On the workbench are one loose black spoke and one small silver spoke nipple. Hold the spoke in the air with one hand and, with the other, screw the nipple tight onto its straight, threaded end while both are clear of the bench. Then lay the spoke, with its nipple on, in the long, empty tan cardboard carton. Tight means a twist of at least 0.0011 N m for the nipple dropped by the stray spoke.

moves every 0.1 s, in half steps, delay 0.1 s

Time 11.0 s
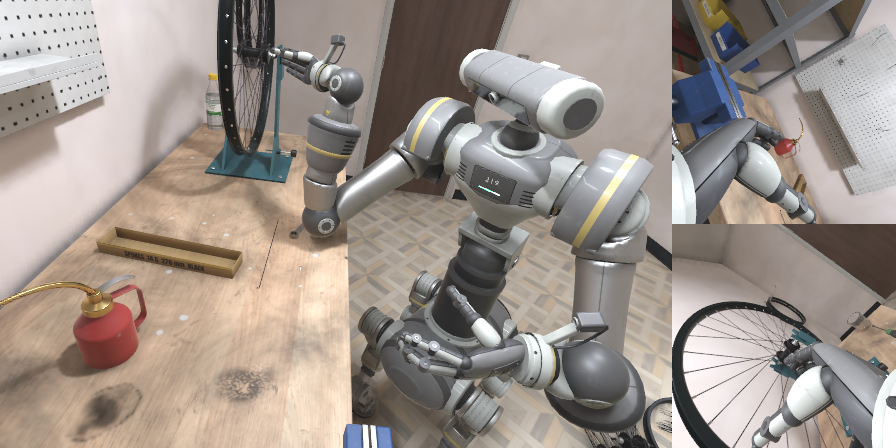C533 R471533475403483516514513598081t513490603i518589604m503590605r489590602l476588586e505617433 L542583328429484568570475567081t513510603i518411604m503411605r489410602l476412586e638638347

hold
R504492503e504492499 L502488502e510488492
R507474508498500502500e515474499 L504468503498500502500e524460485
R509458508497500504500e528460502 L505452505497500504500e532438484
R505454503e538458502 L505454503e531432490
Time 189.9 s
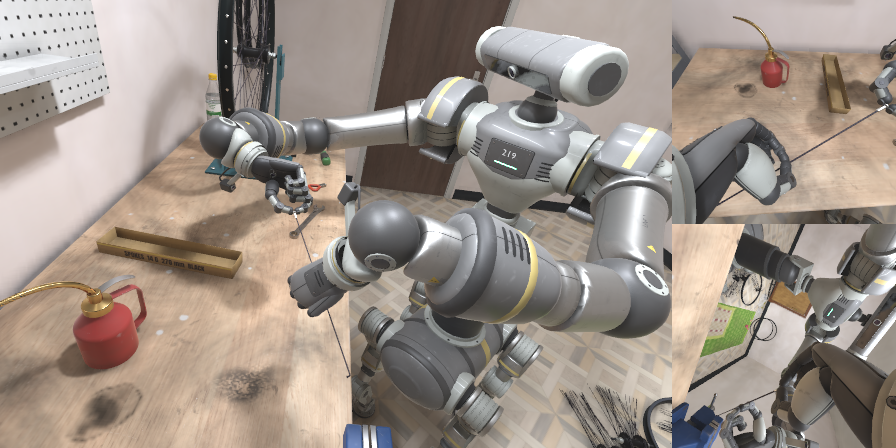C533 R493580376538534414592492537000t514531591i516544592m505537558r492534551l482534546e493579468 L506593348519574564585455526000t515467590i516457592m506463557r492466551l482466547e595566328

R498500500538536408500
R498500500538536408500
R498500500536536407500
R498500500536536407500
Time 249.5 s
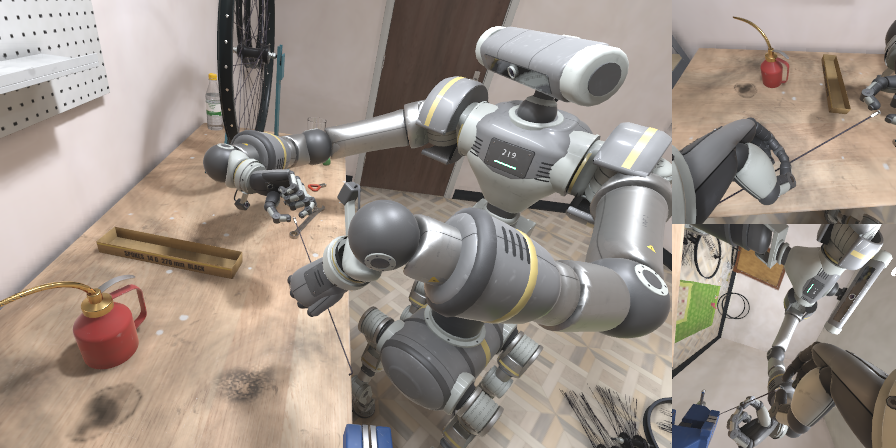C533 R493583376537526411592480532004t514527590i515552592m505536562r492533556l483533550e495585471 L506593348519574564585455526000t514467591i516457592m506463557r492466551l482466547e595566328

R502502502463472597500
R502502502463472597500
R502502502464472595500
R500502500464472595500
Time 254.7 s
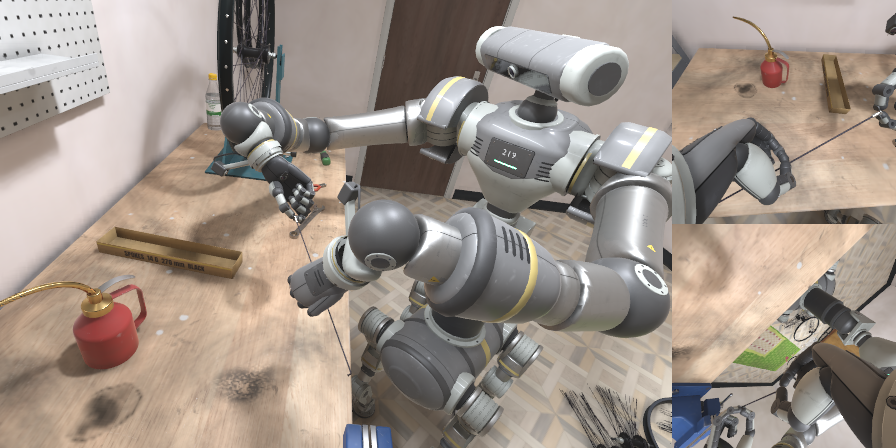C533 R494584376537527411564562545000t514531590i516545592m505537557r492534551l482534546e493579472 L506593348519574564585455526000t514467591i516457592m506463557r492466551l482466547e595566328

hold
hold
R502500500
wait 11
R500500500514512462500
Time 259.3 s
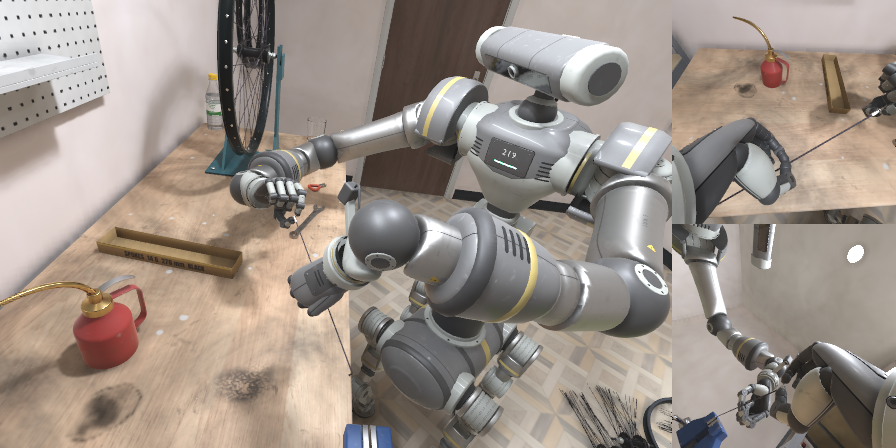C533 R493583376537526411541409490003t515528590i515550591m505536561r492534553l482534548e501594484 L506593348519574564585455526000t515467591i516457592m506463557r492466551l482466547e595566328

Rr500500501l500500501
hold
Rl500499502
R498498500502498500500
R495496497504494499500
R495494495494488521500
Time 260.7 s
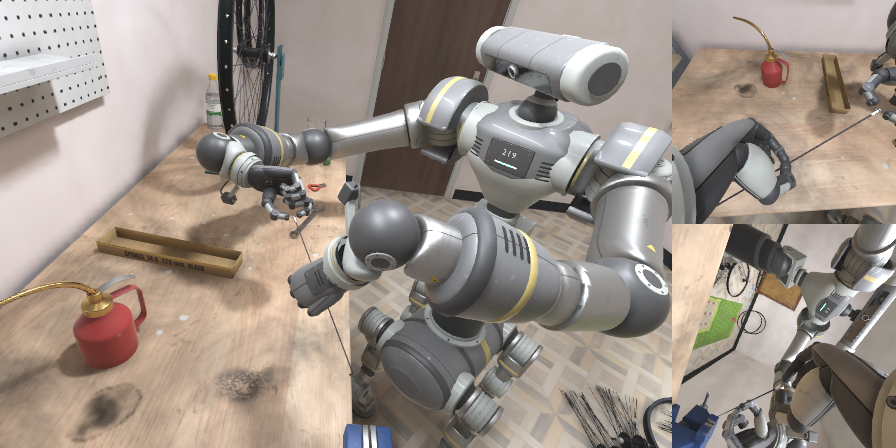C533 R493582376541528413591496541004t514527590i515551591m505536563r492534555l482533550e495584466 L506593348519574564585455526000t515467591i516457592m506463557r492466551l482466547e595566328

R500500502500500500500
hold
hold
R502500498t500501500i500499500
R503500496t500505500i500496500
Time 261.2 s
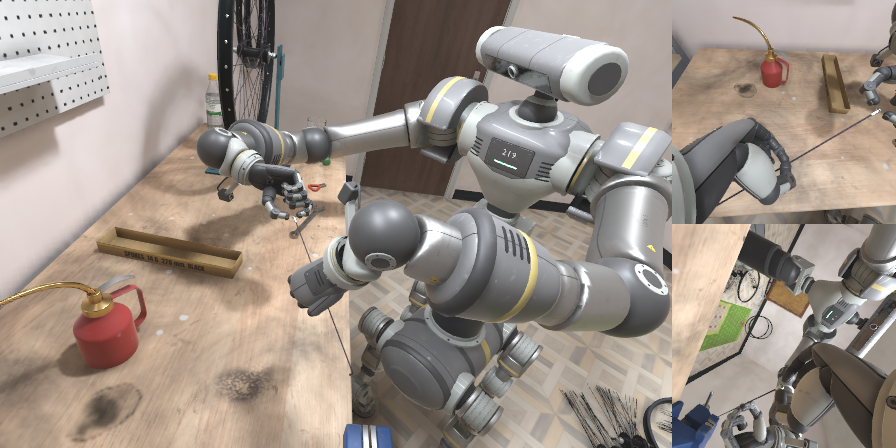C533 R493582376541528413591500542004t514527590i515551591m505536563r492534555l482533550e495584466 L506593348519574564585455526000t515467591i516457592m506463557r492466551l482466547e595566328

hold
Ri500495500
R500498500t500503500i500495500
Rt500498500i500499500
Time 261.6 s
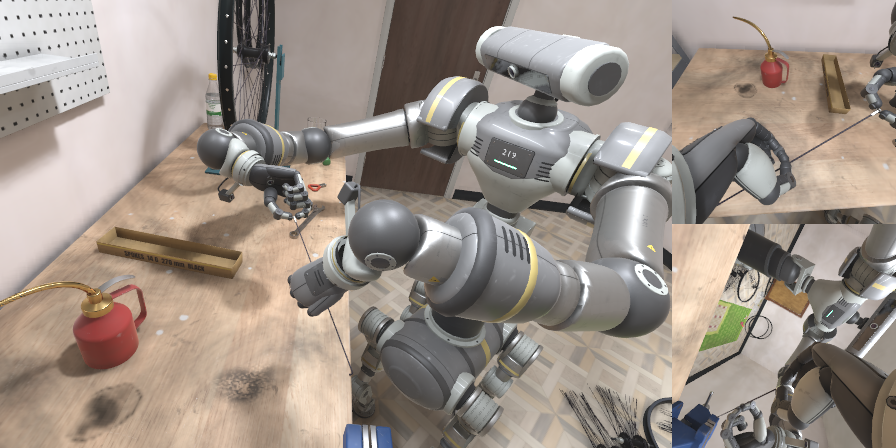C533 R493582375541528413591500542000t514531590i515547592m505536563r492534555l482533550e495584466 L506593348519574564585455526000t515467591i516457592m506463557r492466551l482466547e595566328

Rt500501499i500499499m500500498r500500499l501500498
Rr500500498
Rt501503499i501497499m500500497
R500500500503502495500m500500497r499500498l500500498
R500500500515512466500r499500498
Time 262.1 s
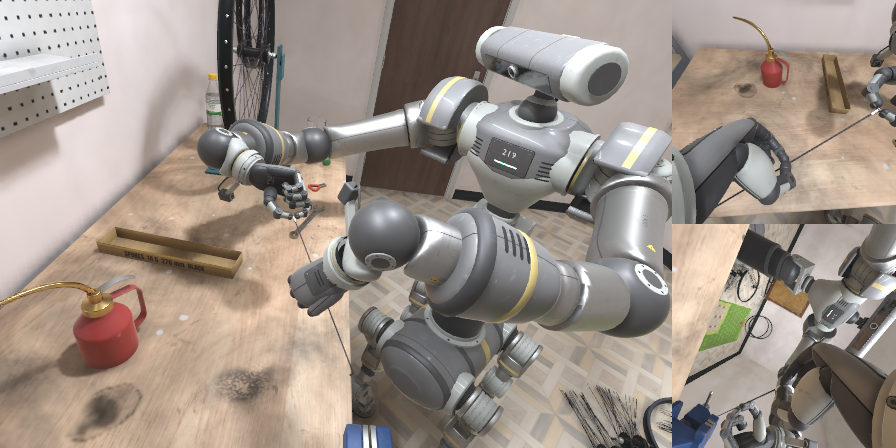C533 R493582375541528413591500542000t514531590i516546591m505536561r492534553l482533549e495584466 L506593348519574564585455526000t515467591i516457592m506463557r492466551l482466547e595566328

R500500498528520436500t500502499m500500498
R498502500533524421500l500501499
R498500500533526419500
R498500500533526421500
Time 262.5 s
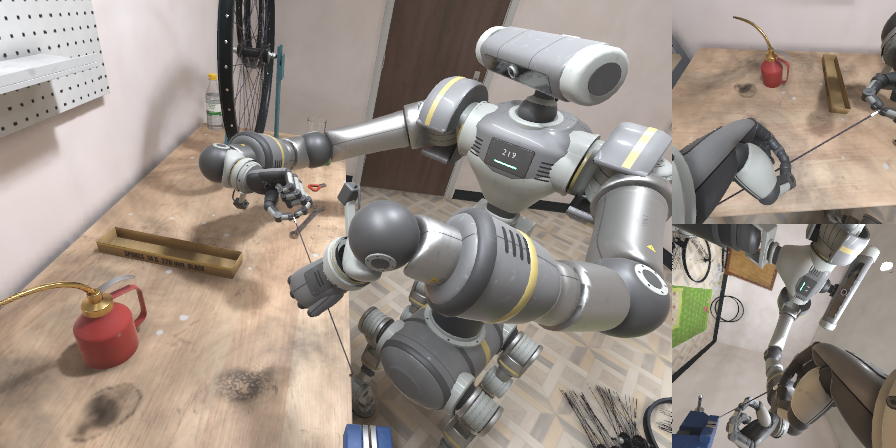C533 R493582375540528413586457526000t515532590i516545591m505536558r491534552l482533547e496588469 L506593348519574564585455526000t514467591i516457592m506463557r492466551l482466547e595566328

R498500500533526421500
R498502500535524420500
R500502500532522425500i500499500r500501499
R500500500520514455500t500501500
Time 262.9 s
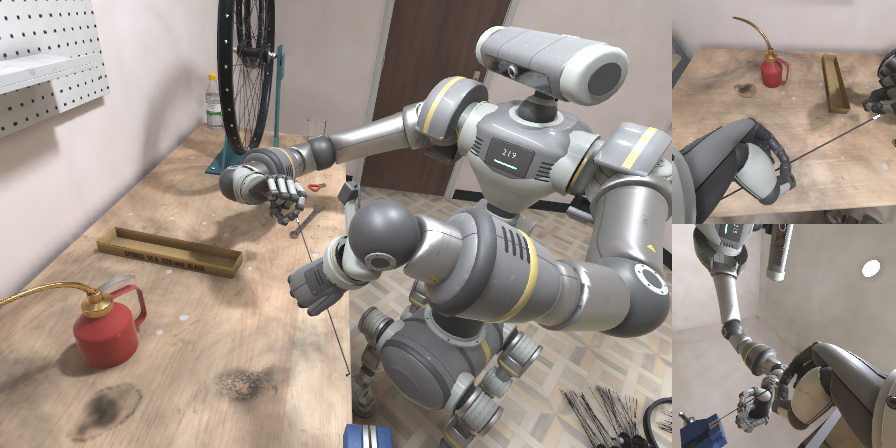C533 R493582375541528413546412493000t515533589i516544591m505536558r491534551l482534547e500593480 L506593348519574564585455526000t514467591i516457592m506463557r492466551l482466547e595566328

R500500500
R498502498500502500500t500502500
hold
Ri500499499
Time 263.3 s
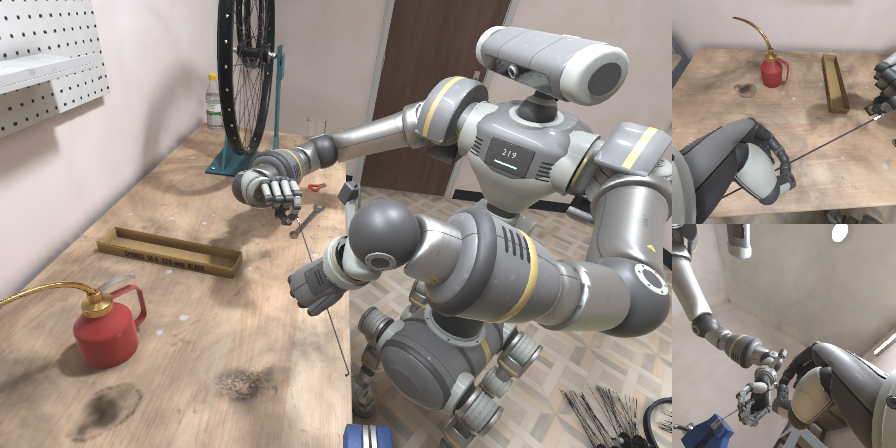C533 R492583375541528413527406482000t515533590i516544591m505536558r491535551l482534547e502594484 L506593348519574564585455526000t514467591i516457592m506463557r492466551l482466547e595566328

R500500500500500500500i500498499
R500500502t500500499i500500499r500499501
Rt500497500i499504500m500500502r500500502l500500501
R499500506498502500500t500494501i499507501r500500503
R498502508496506501500t500494501i499507501l500500501
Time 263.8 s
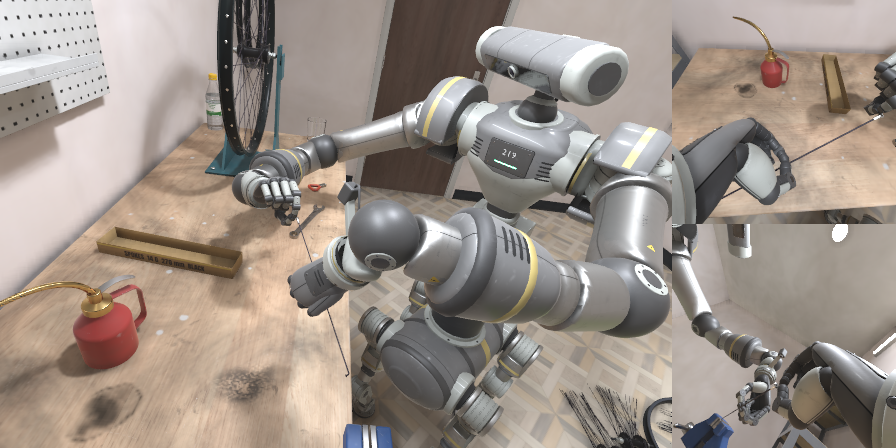C533 R492583375541528413527406482000t514533589i516545591m506536558r491534552l482534547e502594484 L506593348519574564585455526000t514467591i516457592m506463557r492466551l482466547e595566328

R502502511496508501500m500500502l500500501
R508504512496508501500r500500501l500500501
R509504508486496530500m500500503l500500501
R505502503471482570500
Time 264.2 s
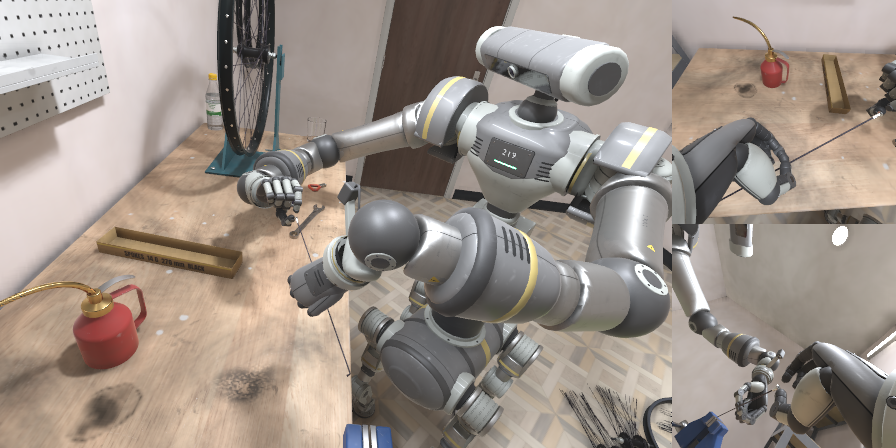C533 R493583378536526410527405483004t514527590i515552592m506536561r491535554l481534548e503595488 L506593348519574564585455526000t514467591i516457592m506463557r492466551l482466547e595566328

R502500498467476591500r500499501l501500501
R502500500465474597500
R502498502465472597500
R502500500467474597500l500499501
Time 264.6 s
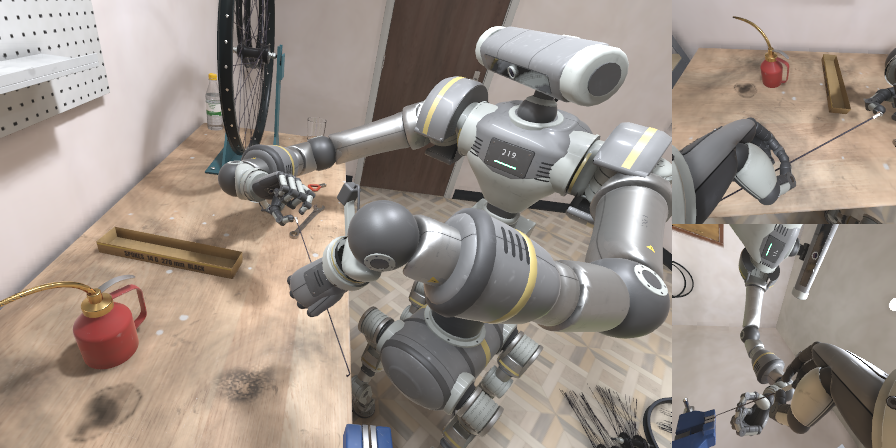C533 R494583378535524409578439514005t514527590i515552592m506536563r491534555l482534549e500592478 L506593348519574564585455526000t514467591i516457592m506463557r492466551l482466547e595566328

R502500500465474597500
R502500500465474597500
R502502500465474597500
R502502502465474597500
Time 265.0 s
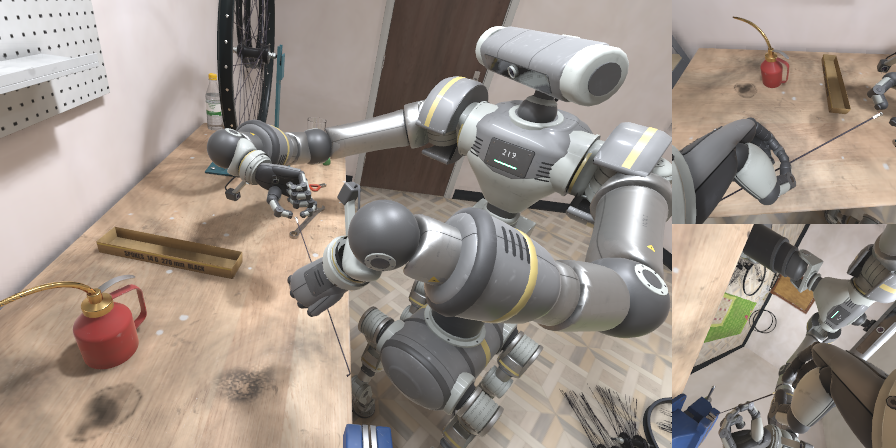C533 R494583378535524409588523540005t514527590i515552592m506536563r491534555l482533550e495584472 L506593348519574564585455526000t514467591i516457592m506463557r492466551l482466547e595566328

R502502502465474597500
R500502500465474597500
R498502500465474597500
R498502500465476597500
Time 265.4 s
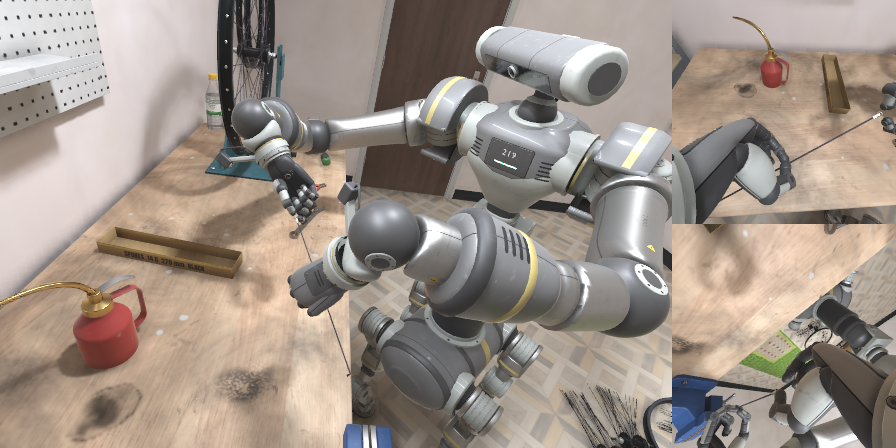C533 R494584378536524410546580539005t514527590i515552592m506536563r491534555l482533550e494581476 L506593348519574564585455526000t514467591i516457592m506463557r492466551l482466547e595566328

R500502502465476597500
R500502502465474597500
R498500500465474597500
R496500499466474595500
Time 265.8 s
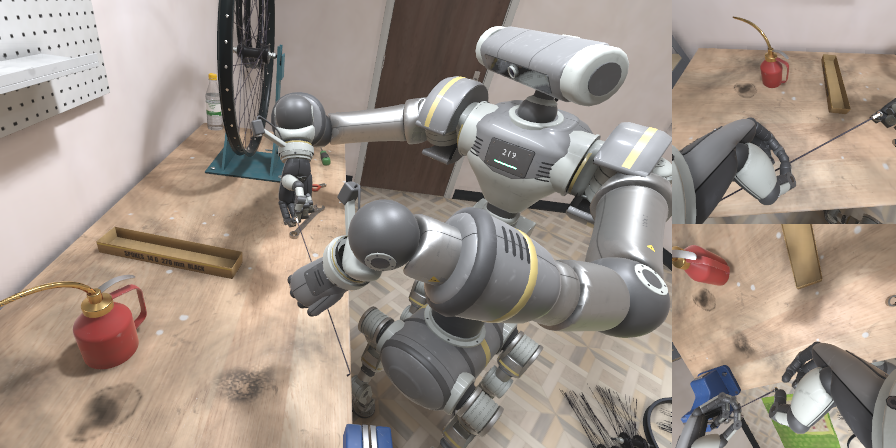C533 R494584379535525410471595515005t514527590i515552592m506536563r491534555l482533550e496580487 L506593348519574564585455526000t514467591i516457592m506463557r492466551l482466547e595566328

R496500499466474595500
R496500499465474597500e523496554
R496500499463476597500
R498498500464474595500
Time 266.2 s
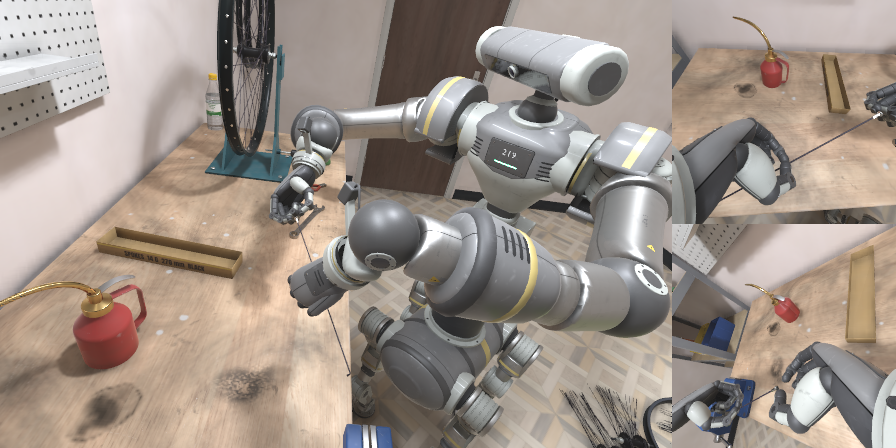C533 R493584378536525410415550481005t514527590i515552592m506536563r491534555l482533550e501579499 L506593348519574564585455526000t514467591i516457592m506463557r492466551l482466547e595566328

R500500500475482568500
R500500500490494529500
hold
hold
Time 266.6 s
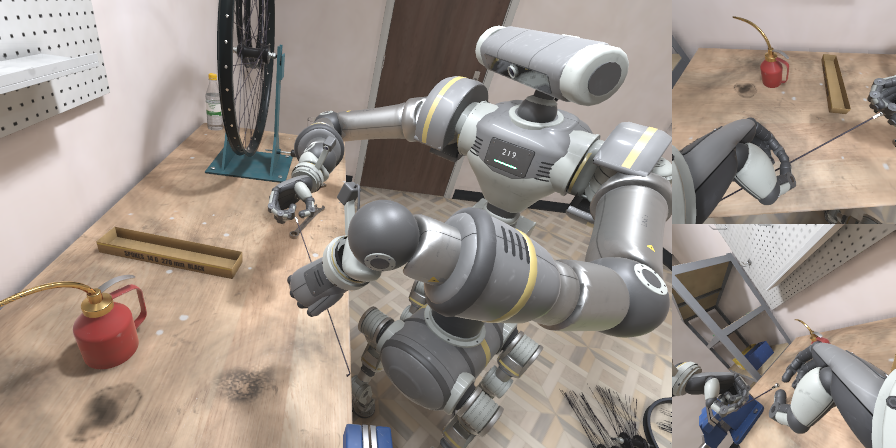C533 R493584378535525410407500464005t514527590i515552592m506536563r491534555l482533550e505583504 L506593348519574564585455526000t514467591i516457592m506463557r492466551l482466547e595566328

hold
R498500498e503512496
R499500494e504518493
R499500494e502516492
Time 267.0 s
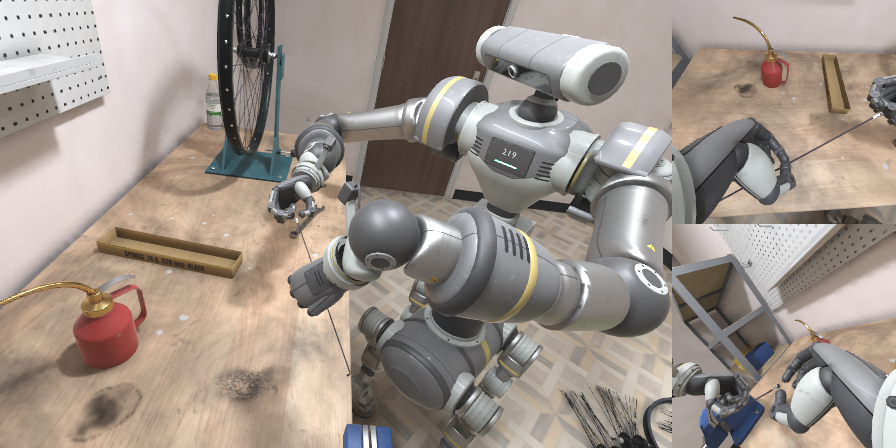C533 R493584378535525410407500464005t514527590i515552592m506536563r491534555l482533550e505584504 L506593348519574564585455526000t514467591i516457592m506463557r492466551l482466547e595566328

R501500496e501514494
R501500494
R501498494
hold
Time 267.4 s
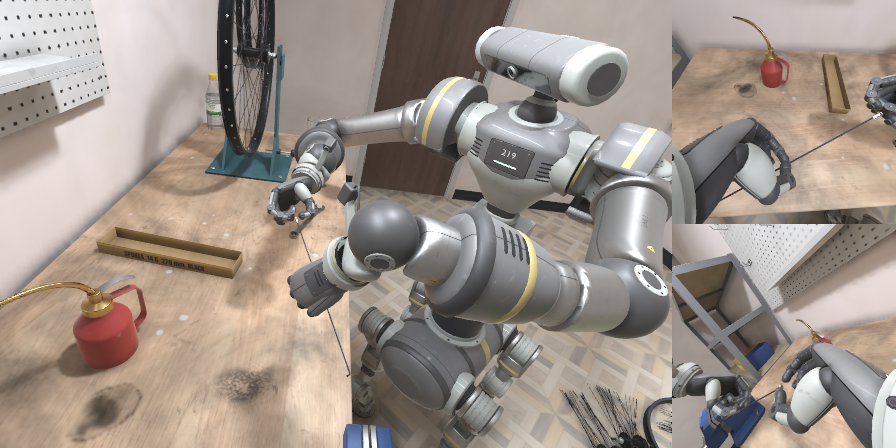C533 R494584376535525410407500464005t514527590i515552592m506536563r491534555l482533550e505587502 L506593348519574564585455526000t514467591i516457592m506463557r492466551l482466547e595566328

hold
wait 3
Rt500501500i500498500
Rt500505500i500495500
R500500498
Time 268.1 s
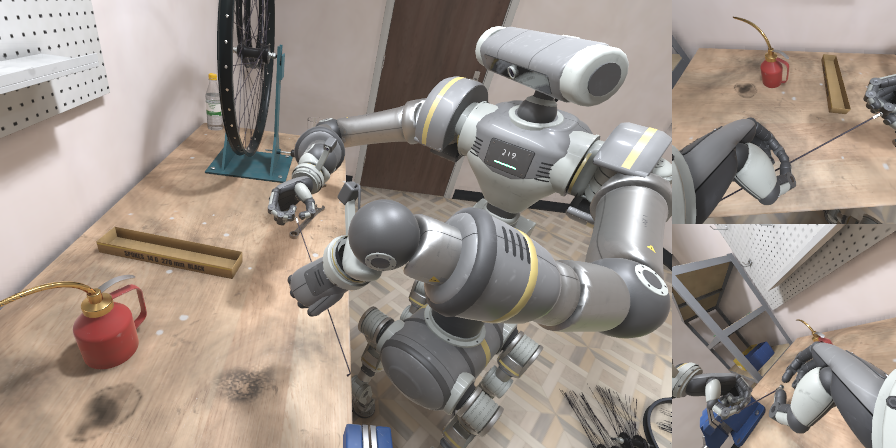C533 R494584376535525410407500464004t514527590i515551592m506536563r491534555l482533550e505587502 L506593348519574564585455526000t514467591i516457592m506463557r492466551l482466547e595566328

Ri501495500
Rt500503500i501495500
Rt500499499i500499499
R500500500t500502498i500497498m500500498r500500499l501500499
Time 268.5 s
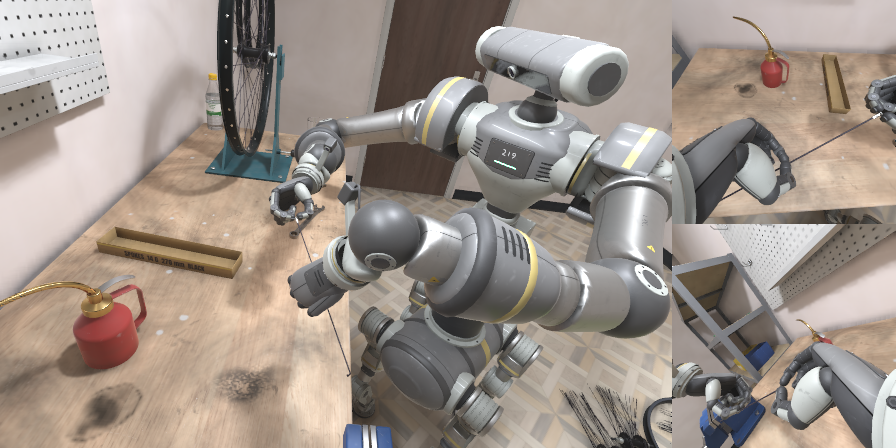C533 R494584376535525410407500464000t514531591i516546593m506536563r491534555l482533550e505587502 L506593348519574564585455526000t514467591i516457592m506463557r492466551l482466547e595566328

Rt501502498m500500497r500500497l501500498
Rt501503499i501497499
Rm500500497l501500498
Rm500500497r500500498l500500498
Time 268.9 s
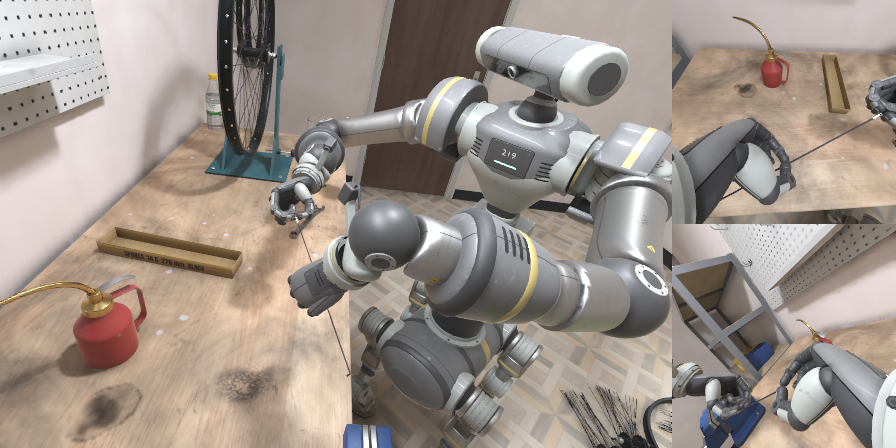C533 R494584376535525410407500464000t515531590i516545591m506536560r492534553l482533548e505587502 L506593348519574564585455526000t514467591i516457592m506463557r492466551l482466547e595566328

Rr500500498
Rm500500498l500500498
hold
Ri500497498m500501498r500501499l500501499
hold
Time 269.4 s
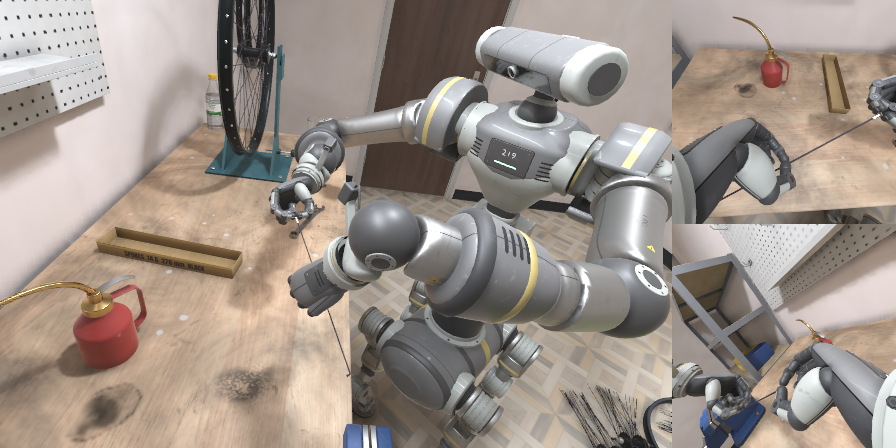C533 R494584376535525410407500464000t515531590i516545592m506536557r492533551l482533546e505587502 L506593348519574564585455526000t514467591i516457592m506463557r492466551l482466547e595566328

hold
hold
R500500500511508468500
R500500500521516437500
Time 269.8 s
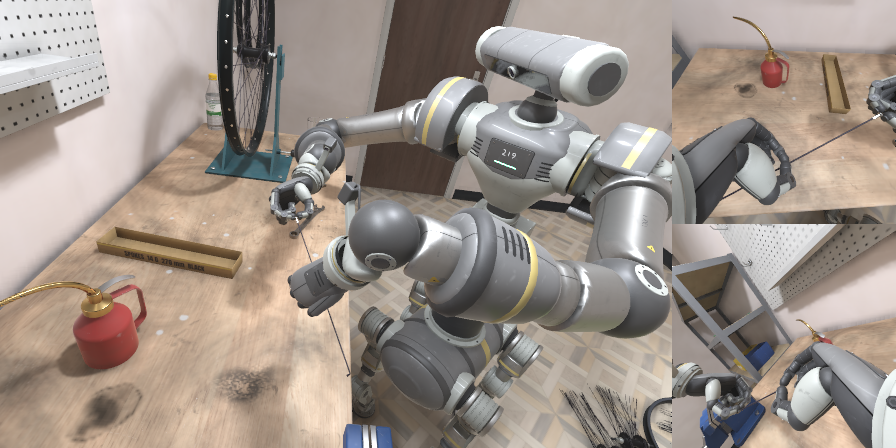C533 R494584376535525410407500464000t515531590i516545591m506537555r492534550l482534545e505587502 L506593348519574564585455526000t514467591i516457592m506463557r492466551l482466547e595566328

R502500498525520428500
R502502500528520426500
R500502500528520424500
R500500500528520426500
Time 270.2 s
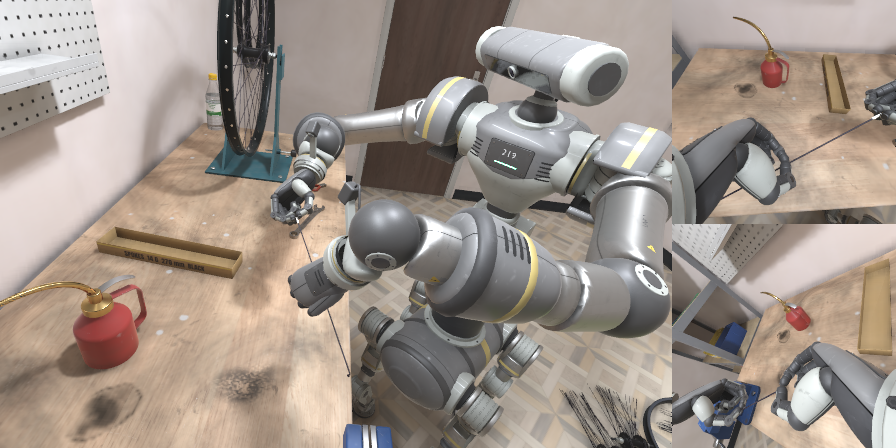C533 R494584376535524410417553482000t515531590i516545591m506537555r492534550l482534545e501584496 L506593348519574564585455526000t514467590i516457592m506463557r492466551l482466547e595566328

R502500500528518426500
R502500500528518426500
R502500500528520426500t500501499i500498499m500500501r500501499
R502500500525518432500r500501500
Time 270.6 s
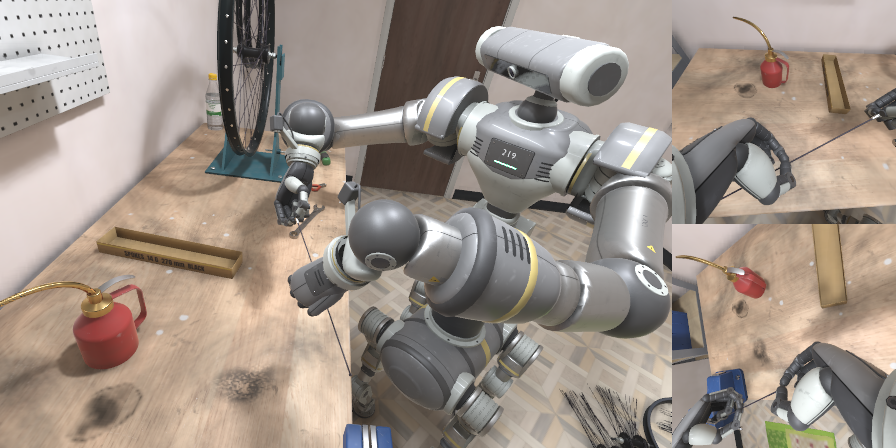C533 R494584377535525410459591508000t515531590i516545591m506537555r492534550l482534545e497583486 L506593348519574564585455526000t515467590i516457592m506463557r492466551l482466547e595566328

R502500498515510458500
R500500500505504487500t500502500m500500501r500500501
R500500500
hold
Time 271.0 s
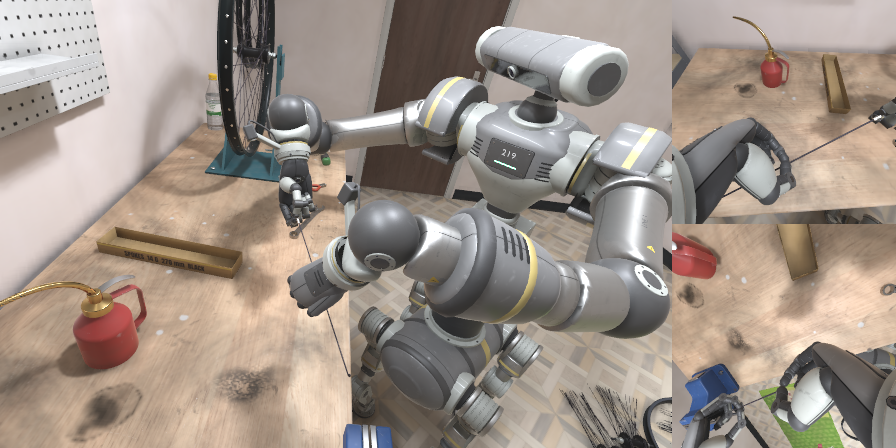C533 R494584377535525410491597523000t515531590i516545591m506537556r492535550l482534545e496583480 L506593348519574564585455526000t515467590i516457592m506463557r492466551l482466547e595566328

hold
Rt500500499i500499500
Rt500499500i500501500
hold
Rt500499500i500502500
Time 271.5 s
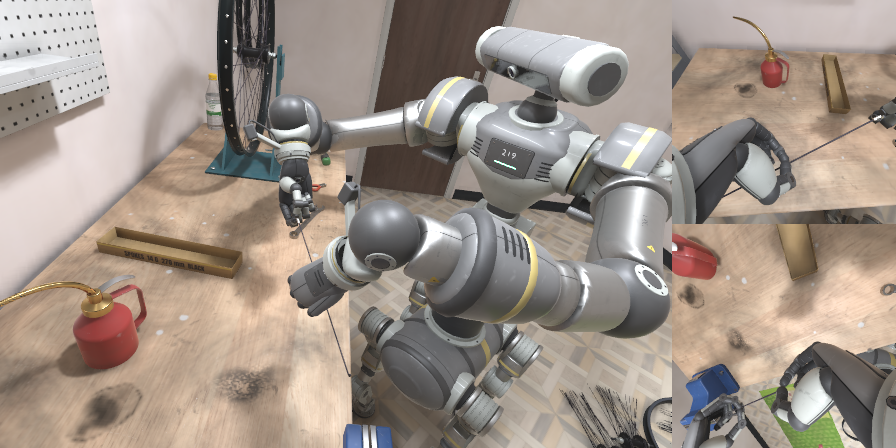C533 R494584377535525410491597523000t514531590i516545592m506537557r492535551l482534545e496583480 L506593348519574564585455526000t515467590i516457592m506463557r492466551l482466547e595566328

Rt500495500i499505500m500500502r500500502l500500501
Rt500496500i499505500r500499503
Rm500499504l500500501
Ri500502500r500499503l500500501
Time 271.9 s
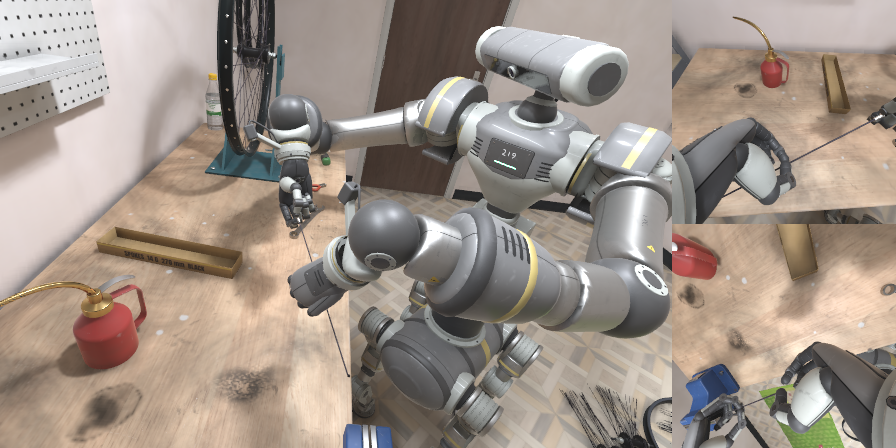C533 R494584376535525410491597523004t514527590i515550592m506537558r492535552l482534546e496583480 L506593348519574564585455526000t515467591i516457592m506463557r492466551l482466547e595566328

R502500500m500500503r500500502l500500501
R504500501499498506500l500500501
R502500502485490540500r500500501l500500501
R498502502472480576500l500500501
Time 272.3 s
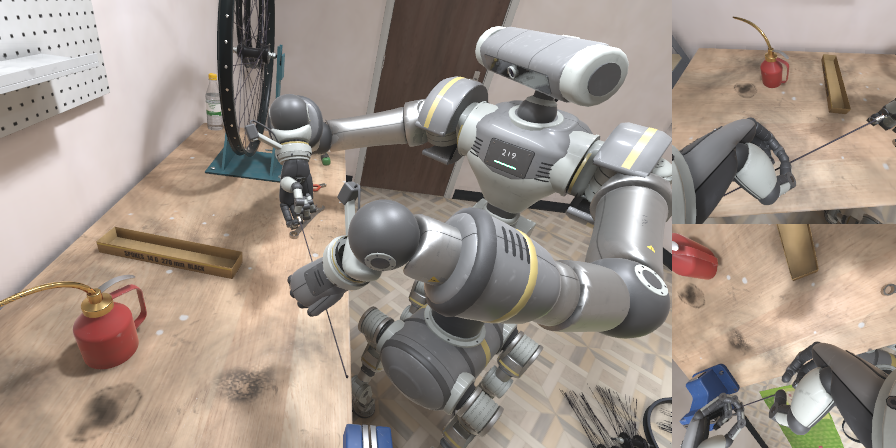C533 R495584377535525410489597522005t514526590i515552592m506537562r492534555l482534547e496583481 L506593348519574564585455526000t515467591i516457592m506463557r492466551l482466547e595566328

R498500502467476591500l501499503
R498500500466474593500l501499502
R498500500466474593500
R498500500466476593500
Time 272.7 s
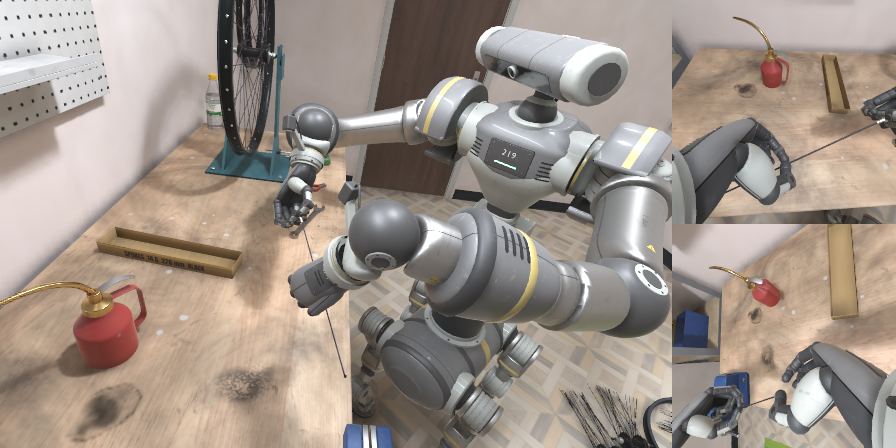C533 R494584377535525410431572493005t514526590i515552592m506537562r492534556l482533550e499584492 L506593348519574564585455526000t515467591i516457592m506463557r492466551l482466547e595566328

R498498500466476593500
R498500500468476585500
R500500500481486551500
R500500500492496517500
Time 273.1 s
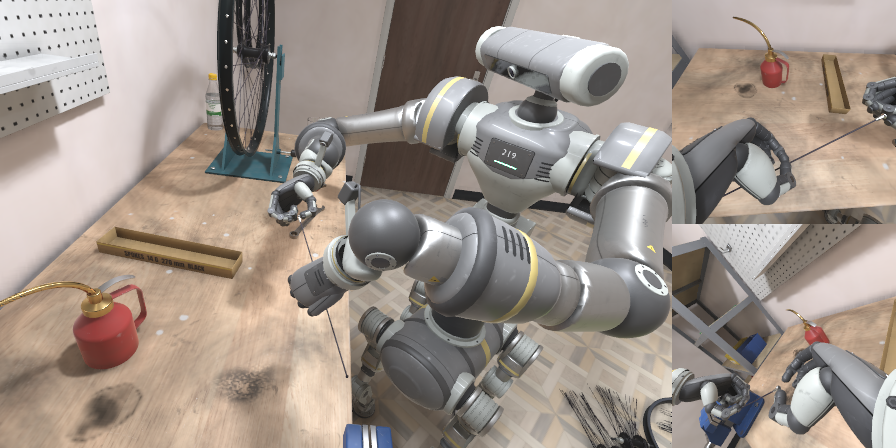C533 R494584377536525410407508465005t514526590i515552592m506537562r492534556l482533550e505587501 L506593348519574564585455526000t515467591i516457592m506463557r492466551l482466547e595566328

hold
hold
hold
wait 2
R498498498
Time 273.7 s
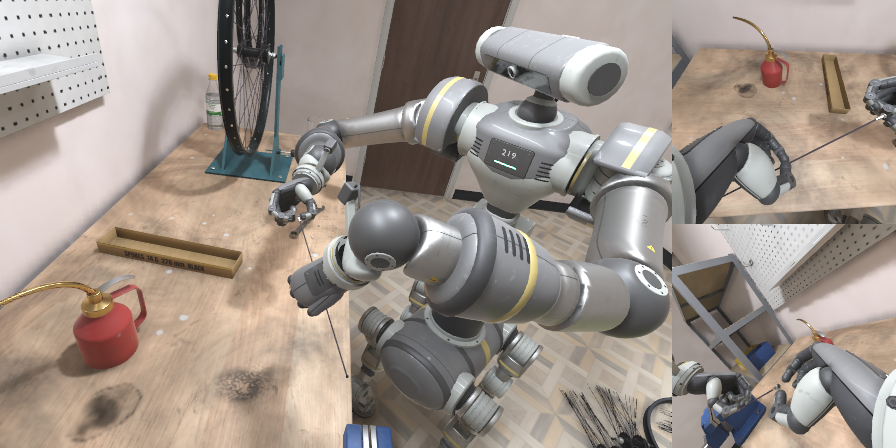C533 R494585377536525410407500463005t514526590i515552592m506537562r492534556l482533550e506588502 L506593348519574564585455526000t515467591i516457592m506463557r492466551l482466547e595566328

hold
hold
hold
R503496507
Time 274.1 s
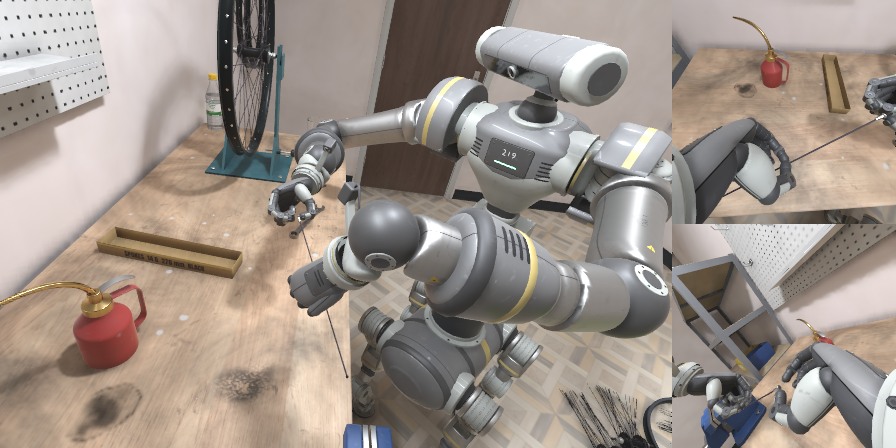C533 R494584376536524410407500463005t514526590i515552592m506537562r492534556l482533550e505588502 L506593348519574564585455526000t515467591i516457592m506463557r492466551l482466547e595566328

R501492516
R493488531e508476530
R485488544502502500500e512466541
R474490548510506502500e508448540
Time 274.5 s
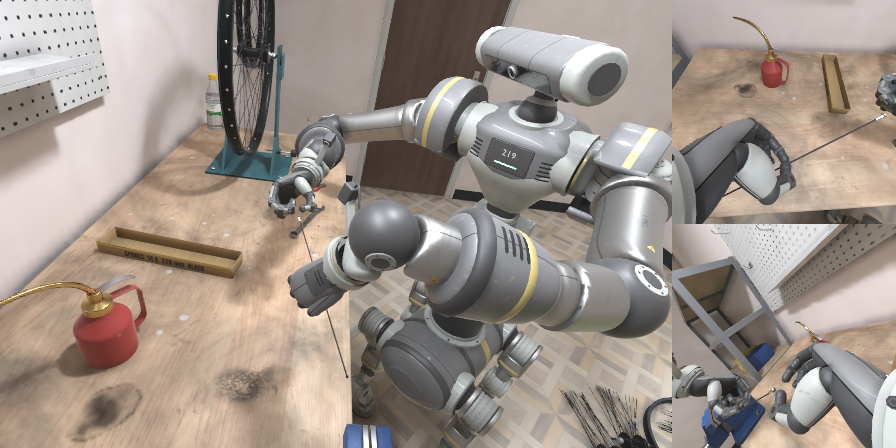C533 R493582381535525410407500464005t514526590i515552592m506537562r492534556l482533550e506585505 L506593348519574564585455526000t515467591i516457592m506463557r492466551l482466547e595566328

R466492544518510504500
R465498531525516505500
R465504519529518506500
R463506511529520506500 L498502502498502502500
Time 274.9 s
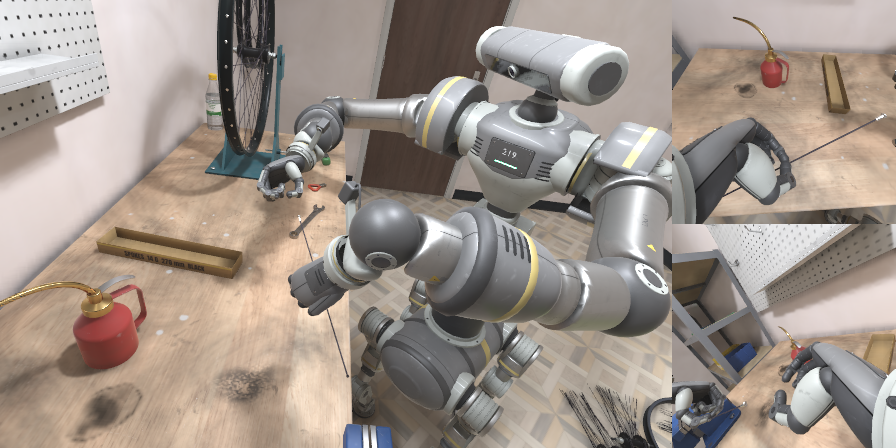C533 R485582389526539412404501473005t514526590i515552592m506537562r492534556l482533550e507574512 L506593348519574564585455526000t515467591i516457592m506463557r492466551l482466547e595566328

R463506511531520507500 L495502505495506505500
R467506511532520505500 L492502509490508510500
R467506509532520505500 L489504512487510512500
R465508509531520507500 L489508514485512513500
